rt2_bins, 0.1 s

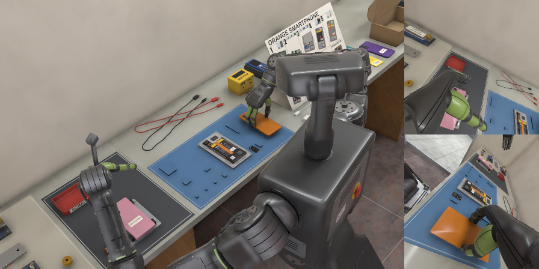R 431 -415 37, 0 2 -100, 25 97 1, 56, tips 14 11 125, 23 81 125, 6 84 125, -10 41 57, -22 42 51. L 541 191 229, 3 -83 -56, -88 -29 38, 96, tips 15 12 123, 21 -106 124, 4 -106 125, -13 -107 122, -28 -104 102. Base. Camera -269 730 1148, 49 -57 -66, -80 -60 -8

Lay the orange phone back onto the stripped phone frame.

0 129 133 132 128 128 128 145 128 128 128 128 128 128 128 128 128 128 128 128 128 128 128 128 128 128 128 128 128 0 128 128 128 128 128 128 128 128 128 128 128 128 128 128 128 128 128 128
